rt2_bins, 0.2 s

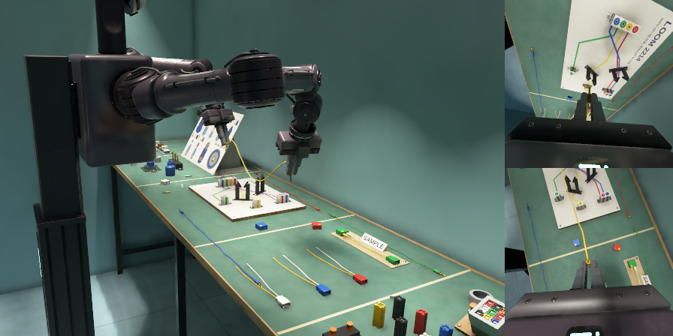R 479 -209 213, 10 43 -90, 97 -22 0, 7. L 479 220 215, 10 -43 -90, 97 23 0, 7. Base. Camera -197 -1192 526, 47 84 -25, 87 -48 2

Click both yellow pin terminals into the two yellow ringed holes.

0 128 128 128 128 128 128 255 128 128 128 128 128 128 255 111 142 128
